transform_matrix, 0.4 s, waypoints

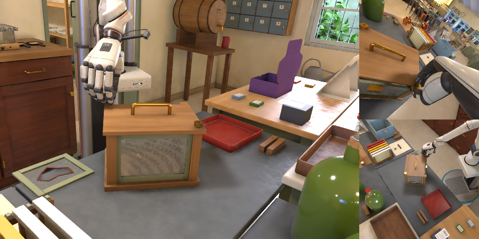R 579 -154 947, -1 1 -100, 78 -62 -1, 19, tips 22 48 176, 30 88 178, 5 86 177, -18 83 173, -39 87 155. Base. Camera 1534 -450 1282, -79 48 -38, 49 87 8
matrix: 0.623 0.782 -0.008 0.579 0.782 -0.623 0.010 -0.154 0.003 -0.012 -1.000 0.947; gripper: 0.019; thumb: 0.022 0.048 0.176; index: 0.030 0.088 0.178; middle: 0.005 0.086 0.177; ring: -0.018 0.083 0.173; little: -0.039 0.087 0.155
base: 0.000 0.000 0.000

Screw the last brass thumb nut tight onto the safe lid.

matrix: 0.960 0.281 -0.014 0.581 0.281 -0.960 0.009 -0.156 -0.011 -0.013 -1.000 0.947; gripper: 0.004; thumb: 0.023 0.062 0.171; index: 0.030 0.079 0.175; middle: 0.006 0.084 0.176
